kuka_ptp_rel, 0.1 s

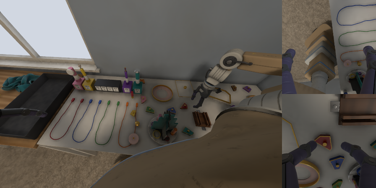R joints 112 95 -127 111 -73 -2 -38, 223 -509 83, 1 10 -99, -80 59 5, 46, tips 0 -31 146, 0 31 147. L joints 141 33 -114 124 -70 36 -41, 309 228 322, 0 0 -100, 76 -65 0, 126, tips 0 75 146, 0 -74 147. Torso joints 527. Base. Head -29 52. Camera 84 -38 610, 54 -30 -79, -48 -88 0

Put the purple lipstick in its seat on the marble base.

R: PTP_REL {A1 -3.12, A2 2.64, A3 3.67, A4 -3.71, A5 -0.03, A6 1.72, A7 0.06}
R: GRIP(45.6)
L: PTP_REL {A1 0.13, A2 0.00, A3 0.02, A4 -0.08, A5 -0.07, A6 0.16, A7 -0.09}
SET_torso({t1 -0.9})
